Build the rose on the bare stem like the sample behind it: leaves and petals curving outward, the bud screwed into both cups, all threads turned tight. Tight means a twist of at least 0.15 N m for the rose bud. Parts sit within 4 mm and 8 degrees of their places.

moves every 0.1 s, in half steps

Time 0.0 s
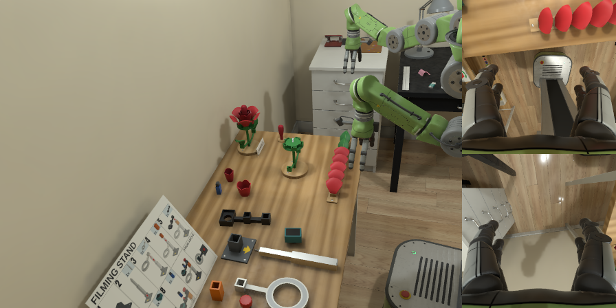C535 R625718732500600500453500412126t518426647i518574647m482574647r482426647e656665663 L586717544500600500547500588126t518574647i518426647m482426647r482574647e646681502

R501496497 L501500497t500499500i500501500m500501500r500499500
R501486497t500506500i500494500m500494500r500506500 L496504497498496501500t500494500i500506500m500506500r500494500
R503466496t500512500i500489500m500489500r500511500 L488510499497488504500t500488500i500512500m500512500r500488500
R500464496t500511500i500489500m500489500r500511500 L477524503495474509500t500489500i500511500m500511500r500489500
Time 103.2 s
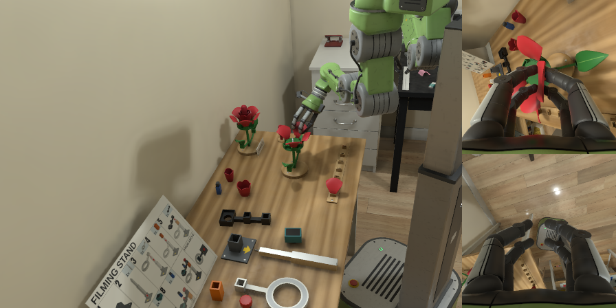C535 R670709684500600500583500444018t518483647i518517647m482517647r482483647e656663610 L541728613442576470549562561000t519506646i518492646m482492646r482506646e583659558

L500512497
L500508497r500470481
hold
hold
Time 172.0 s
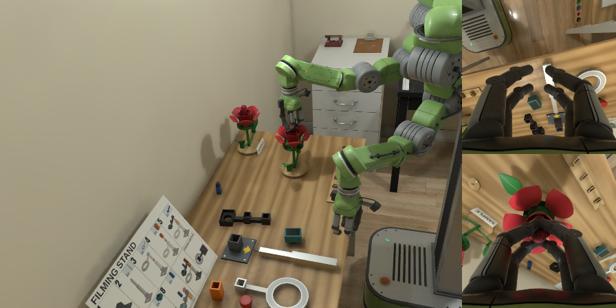C535 R533717604500600500537500407000t519496646i518506647m482504646r482495646e606678612 L557733473500600500442500418019t518517647i518483646m482483647r482517647e618688517

R503498501500614500500e500496500
R504498501500614500500
R504498501500612500500e498502501
R503500501500612500500e500496500 Le497508499
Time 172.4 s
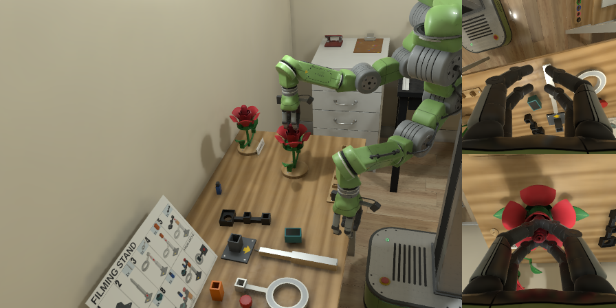C535 R533717604500600500456500410000t519496646i518506647m482504646r482495646e606678612 L557733473500600500442500418019t518517647i518483646m482483647r482517647e618688517

R503498501500614500500
R504498501500614500500e500500500 Le497508499
R503498501500614500500e501498502
R504498501500614500500e501500502
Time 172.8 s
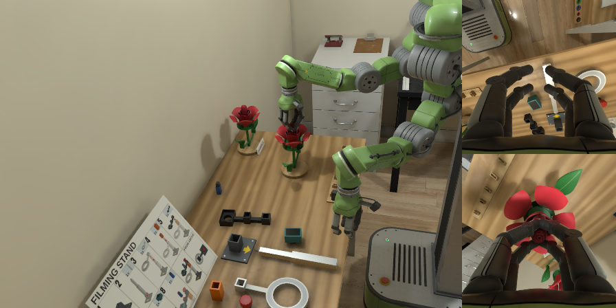C535 R533718604501600500404500472000t519496646i518506647m482504646r482495646e606678612 L557733473500600500442500418019t518517647i518483646m482483647r482517647e618689516

R504498501501610502500t500522486i500467478m500468478e498504501
R504498501501590502500t500513492i500478486m500479487r500520488
R504498501500564500500t500494498i500500496m500501496r500498497
R503498501498536501500t499483500i500517500m500518500r500483501
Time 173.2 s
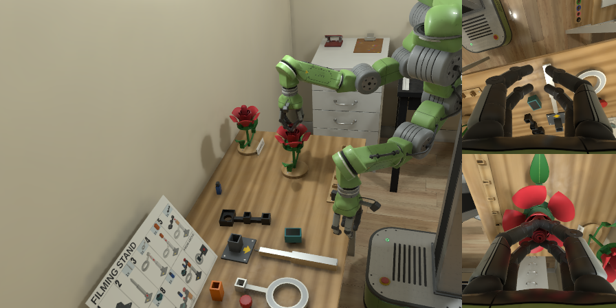C535 R533718604500600500407500536000t519494645i518506646m482506646r482494645e606679612 L557733473500600500442500418019t518517647i518483646m482483647r482517647e618689516

R503498501t499481501i500519501m500519501r500481502
Ri500518502m500517502
R503498501500496500500i500508501m500508501
R503498501500476500500i500502500
